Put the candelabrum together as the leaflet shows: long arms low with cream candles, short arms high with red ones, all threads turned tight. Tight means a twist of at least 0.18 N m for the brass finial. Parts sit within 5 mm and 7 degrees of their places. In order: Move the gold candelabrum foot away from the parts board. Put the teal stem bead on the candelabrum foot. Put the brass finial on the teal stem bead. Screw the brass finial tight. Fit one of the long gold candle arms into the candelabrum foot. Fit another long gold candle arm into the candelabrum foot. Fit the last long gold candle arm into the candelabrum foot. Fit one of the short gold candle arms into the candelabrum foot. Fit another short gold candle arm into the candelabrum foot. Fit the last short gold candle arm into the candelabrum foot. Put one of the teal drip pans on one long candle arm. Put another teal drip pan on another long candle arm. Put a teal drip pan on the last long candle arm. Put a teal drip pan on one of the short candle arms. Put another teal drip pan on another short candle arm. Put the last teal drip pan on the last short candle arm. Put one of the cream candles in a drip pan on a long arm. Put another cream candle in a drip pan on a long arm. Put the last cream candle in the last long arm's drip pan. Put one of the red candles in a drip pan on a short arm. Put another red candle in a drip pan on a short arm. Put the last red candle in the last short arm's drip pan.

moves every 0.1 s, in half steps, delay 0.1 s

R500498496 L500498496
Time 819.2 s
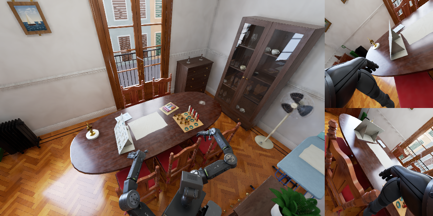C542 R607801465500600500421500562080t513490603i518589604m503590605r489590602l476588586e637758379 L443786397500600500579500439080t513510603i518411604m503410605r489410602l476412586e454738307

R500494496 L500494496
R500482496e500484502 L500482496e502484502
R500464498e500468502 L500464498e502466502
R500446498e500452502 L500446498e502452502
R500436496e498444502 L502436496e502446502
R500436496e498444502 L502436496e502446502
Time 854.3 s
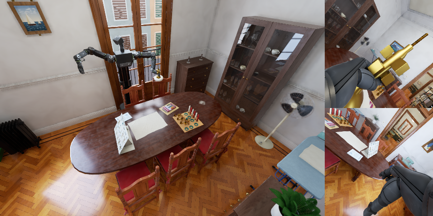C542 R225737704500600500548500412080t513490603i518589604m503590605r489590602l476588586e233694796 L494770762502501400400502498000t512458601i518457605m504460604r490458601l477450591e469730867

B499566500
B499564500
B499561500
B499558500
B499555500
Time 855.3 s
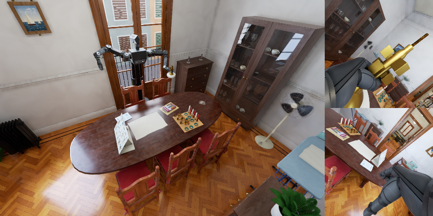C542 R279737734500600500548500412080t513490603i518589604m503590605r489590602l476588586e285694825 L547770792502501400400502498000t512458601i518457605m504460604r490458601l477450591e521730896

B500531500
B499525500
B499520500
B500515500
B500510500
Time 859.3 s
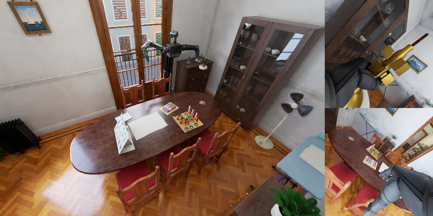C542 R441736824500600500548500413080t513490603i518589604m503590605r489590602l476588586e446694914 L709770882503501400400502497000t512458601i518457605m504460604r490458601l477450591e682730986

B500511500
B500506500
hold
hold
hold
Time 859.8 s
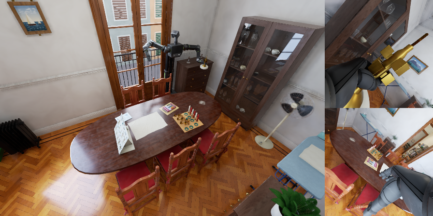C542 R444737825500600500548500413080t513490603i518589604m503590605r489590602l476588586e449694916 L712770884503501400400502497000t512458601i518457605m504460604r490458601l477450591e685730987

hold
hold
L496488504 B501501502
B505505513
B511512530
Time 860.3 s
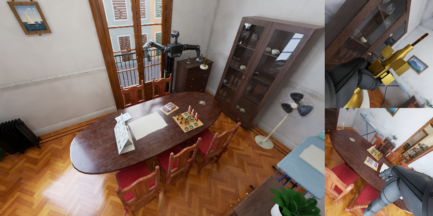C542 R445737825500600500549500413080t513490603i518589604m503590605r489590602l476588586e451694914 L713770885503501400400502497000t512458601i518457605m504460604r490458601l477450591e685730989

B516519545
B518522551
B517520547
L500492508 B513515534
B507507516
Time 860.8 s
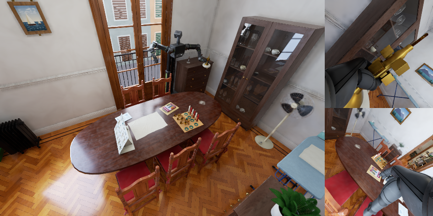C542 R482736806499600500562501422080t513490603i518589604m503590605r489590602l476588586e471694895 L736771908520501402402501480000t512458601i518457605m504460604r490458601l477450591e690730999

B504501503
B509499499
B517499499
B524500500
B531500501
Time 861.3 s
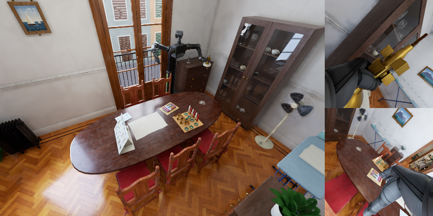C542 R483737801501600500563500423080t513490603i518589604m503590605r489590602l476588586e476694889 L736768907521501402402503479000t512458601i518457605m504460604r490458601l477450591e694730999

B537501501
B543501501
B548501500
B552500500
B556500501
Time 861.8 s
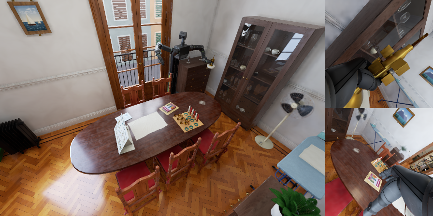C542 R502736784500600500564500423080t513490603i518589604m503590605r489590602l476588586e492694870 L755770890521501402402502479000t512458601i518457605m504460604r490458601l477450591e710730984

B559500501
B561501501
B563501501
B564501501
B564501501
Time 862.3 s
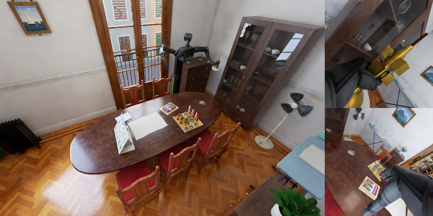C542 R523737758500600500564500423080t513490603i518589604m503590605r489590602l476588586e513694845 L776770865521501402402502479000t512458601i518457605m504460604r490458601l477450591e731730959

B562501501
B560500501
B558500501
B555501501
B550501501
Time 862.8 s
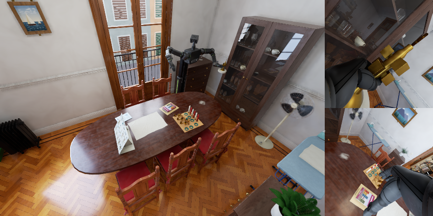C542 R545737732500600500564500423080t513490603i518589604m503590605r489590602l476588586e534694820 L797770841522501402402502478000t512458601i518457605m504460604r490458601l477450591e752730935

B545500501
B540500501
B534501501
B527501500
B521500500
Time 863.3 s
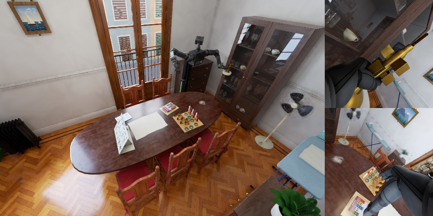C542 R560737715500600500565501424080t513490603i518589604m503590605r489590602l476588586e548694805 L812770824522501402402502478000t512458601i518457605m504460604r490458601l477450591e765730920

B514500500
B507500500
B502501498
B502503494
B504507487
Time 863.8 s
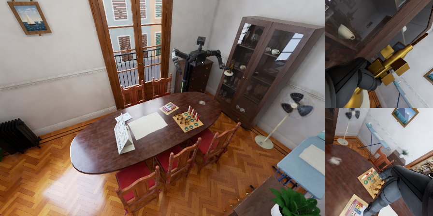C542 R563737712500600500564500423080t513490603i518589604m503590605r489590602l476588586e551694802 L815770820522501402402502478000t512458601i518457605m504460604r490458601l477450591e769730916

B507511481
B510514475
B512517469
B514520463
B516522458
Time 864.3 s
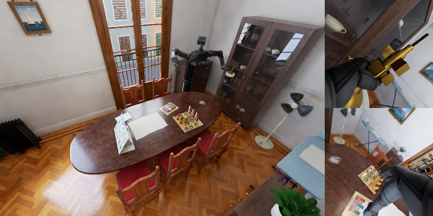C542 R559737721500600500557501418080t513490603i518589604m503590605r489590602l476588586e556694813 L820770806513501401401502487000t512458601i518457605m504460604r490458601l477450591e784730904

L492486506506500500500 B518525453
B520528447
B522531442
B524533438
B526535434
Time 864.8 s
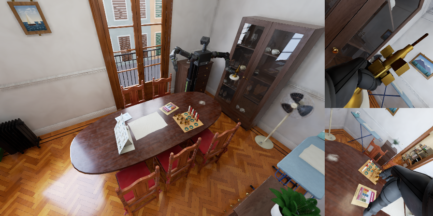C542 R552737743500600500540500408080t513490603i518589604m503590605r489590602l476588586e568694834 L825770775493501400400502507000t512458601i518457605m504461604r490458601l477450591e810730877

B528537431
B530539427
B531540424
B531541421
B532542419
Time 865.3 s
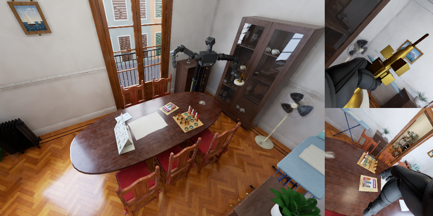C542 R552737773500600500513500401080t513490603i518589604m503590605r489590602l476588586e591694857 L823770730466501406406502534000t512458601i518457605m504461604r490458601l477450591e836730831

B533543417
B534544416
B534545415
B535545415
B535544415
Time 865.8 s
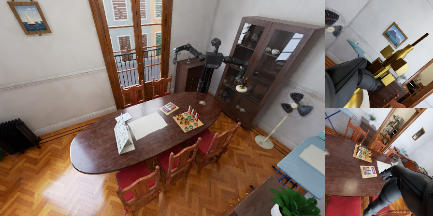C542 R560737807500600500482500402080t513490603i518589604m503590605r489590602l476588586e625694875 L804770682438501421421502562000t512458601i518457605m504461604r490458601l477450591e849730773

B534544415
L494488508504500496500 B534544416
B533543417
B532542419
B531541421
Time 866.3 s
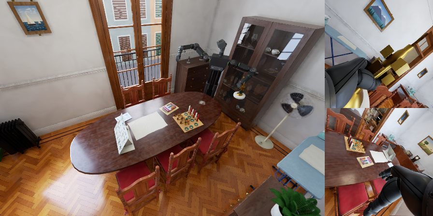C542 R579737837500600500452500412080t513490603i518589604m503590605r489590602l476588586e662694881 L771770641417501445445502583000t512458601i518457605m504461604r490458601l477450591e843730714

B531540424
B529539427
B527537431
B526534435
B525532439
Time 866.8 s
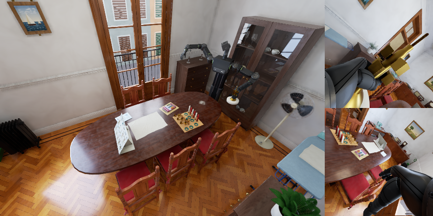C542 R603737856500600500430500429080t513490603i518589604m503590605r489590602l476588586e693694877 L734770615405501470470501595000t512458601i518457605m504461604r490458601l477450591e823730667

L502488508502498494500 B522530443
B520528447
B518526453
B516523458
B514519464
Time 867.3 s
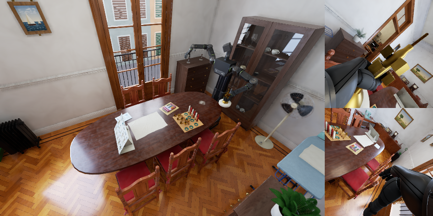C542 R623737866500600500417500445080t513490603i518589604m503590605r489590602l476588586e715694868 L703770604401500489489501599000t512458601i518457605m504461604r490458601l477450591e802730638

B511516470
L502486510 B509513476
B507510481
B505507487
L504488506 B502504494
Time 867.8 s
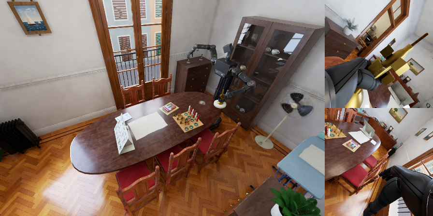C542 R633737870500600500412500453080t513490603i518589604m503590605r489590602l476588586e724694864 L687770601400501499499501600000t512458601i518457605m504461604r490458601l477450591e791730627

hold
hold
L504488508496500492500
hold
hold
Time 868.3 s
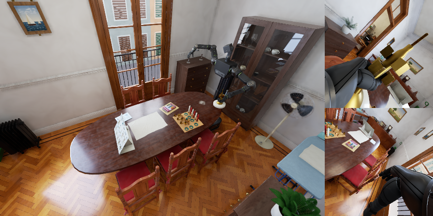C542 R634737870500600500412500453080t513490603i518589604m503590605r489590602l476588586e724694863 L687770601400501499499501600000t512458601i518457605m504461604r490458601l477450591e790730627

hold
hold
hold
hold
hold
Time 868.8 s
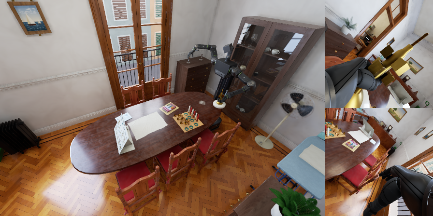C542 R634737870500600500412500453080t513490603i518589604m503590605r489590602l476588586e724694863 L686770601400501499499502600000t512458601i518457605m504461604r490458601l477450591e790730627

L502488508 B499502496
B498505489
B496509482
B495512476
L508488502 B494516469
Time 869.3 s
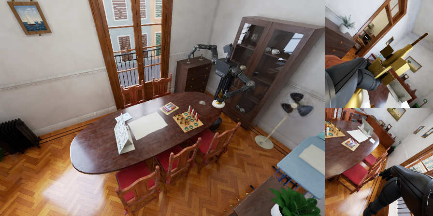C542 R640737873500600500410501457080t513490603i518589604m503590605r489590602l476588586e732694862 L682770603400501503503502600000t512458601i518457605m504461604r490458601l477450591e787730623

B493519462
B491522455
B490525450
B489529444
B489531439
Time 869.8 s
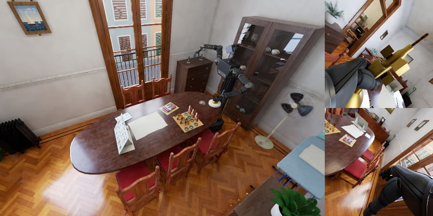C542 R670737882500600500404500472080t513490603i518589604m503590605r489590602l476588586e761694856 L668770608402501519519502598000t512458601i518457605m504461604r490458601l477450591e774730610

B488533434
B487535430
L504490502498500494500 B487537426
B486539423
B486541421
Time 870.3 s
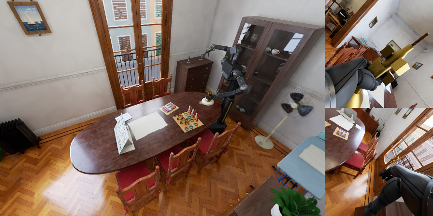C542 R721737885500600500400500498080t513490603i518589604m503590605r489590602l476588586e803694836 L647770621410501544544502590000t512458601i518457605m504461604r490458601l477450591e749730596

B486542419
B485542417
B485542416
B485543415
B485543416
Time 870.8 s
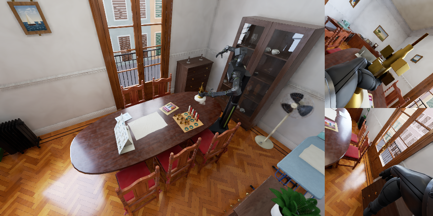C542 R779737872500600500404500529080t513490603i518589604m503590605r489590602l476588586e842694799 L628770643428501570570502572000t512458601i518457605m504461604r490458601l477450591e716730588

B485542417
L506490500496500496500 B486541419
B486540420
B487539423
B487538427
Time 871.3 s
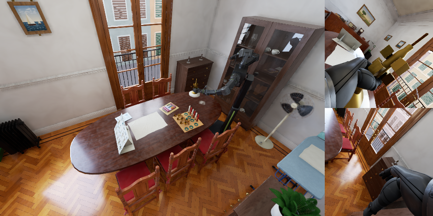C542 R830737841500600500418500557080t513490603i518589604m503590605r489590602l476588586e868694754 L616770670453501588588501547000t512458601i518457605m504461604r490458601l477450591e684730591

B487535431
B488533434
B489531439
B489528445
B490524451
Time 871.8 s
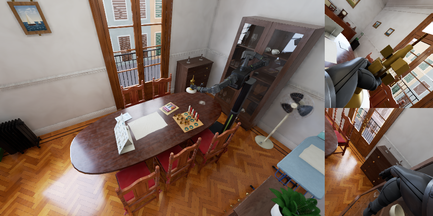C542 R863737806500600500434500575080t513490603i518589604m503590605r489590602l476588586e878694714 L613770693477501597597501523000t512458601i518457605m504461604r490458601l477450591e660730599

B492522456
B493519462
L506488498 B494515469
B495512476
B496509483
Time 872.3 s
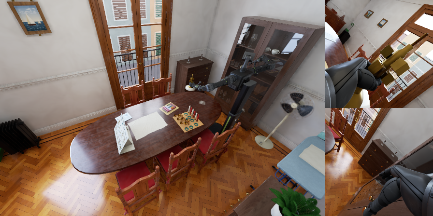C542 R877737783500600500446500584080t513490603i518589604m503590605r489590602l476588586e879694691 L614770707491501600600501509000t512458601i518457605m504461604r490458601l477450591e648730607

B498505490
hold
L508488498492500502500
hold
hold
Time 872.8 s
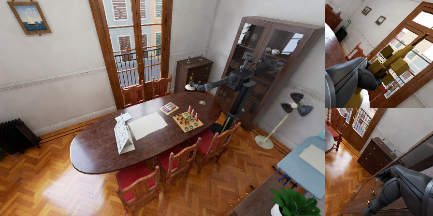C542 R880737779500600500448500585080t513490603i518589604m503590605r489590602l476588586e879694688 L615770710493501600600501507000t512458601i518457605m504461604r490458601l477450591e646730607

hold
L506488496
R508504496 L506492496
R508512498e500510504 L508498498e500510500
R508526500e500522504 L508510498e500522498
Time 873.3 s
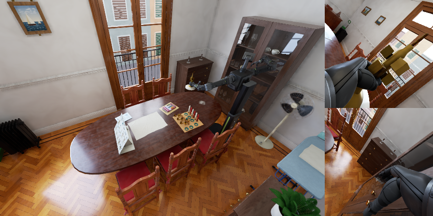C542 R880737779500600500448500585080t513490603i518589604m503590605r489590602l476588586e879694688 L615770710493501600600501506000t512458601i518457605m504461604r490458601l477450591e646730607

R508538498e500536502 L506524498e500534498
R508548498e500546502 L506534496e500544498
R508558496e500554502 L506546496e500552500
R508566496e502560502 L506554496e500558502
R508566496e502558502 L506554496e500558504
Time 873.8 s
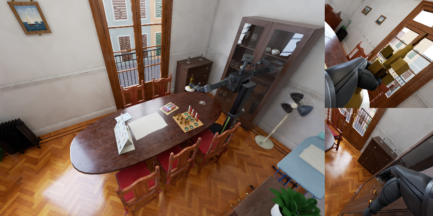C542 R880746779500600500448500585080t513490603i518589604m503590605r489590602l476588586e879704688 L615779710493501600600501507000t512458601i518457605m504461604r490458601l477450591e646740608

R508560498e500554502 L504546498e500552500
R508558498e500554502 L506544496e500552500
R508558498e500554502 L506542496e500552498
R508554498e500554502 L506542496e500552498
R508554496e500554502 L506542496e500552498
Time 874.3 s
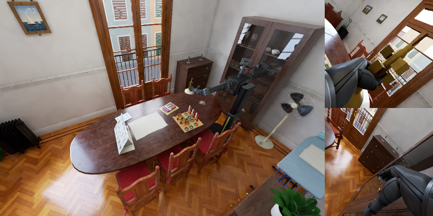C542 R880759779500600500448500585080t513490603i518589604m503590605r489590602l476588586e879716688 L615792710493501600600501507000t512458601i518457605m504461604r490458601l477450591e646752608

R508556498e500556502 L506542496e500552498
R508558498e500556502 L506546496e500554498
R506558498e500556502 L504544498e500554498
R506558498e500556502 L504544498e500554498
R506560498e500556502 L504546498e500554498
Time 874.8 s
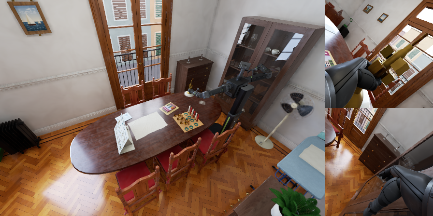C542 R880771779500600500448500585080t513490603i518589604m503590605r489590602l476588586e879728688 L615804710493501600600501507000t512458601i518457605m504461604r490458601l477450591e646764608

R508558498e500556502 L506544496e500554498
R508558496e500556502 L506544496e500554498
R508558496e500558502 L506546496e500554498
R508558496e500558502 L504546496e500556498
R506560498e500558502 L504548496e500556498
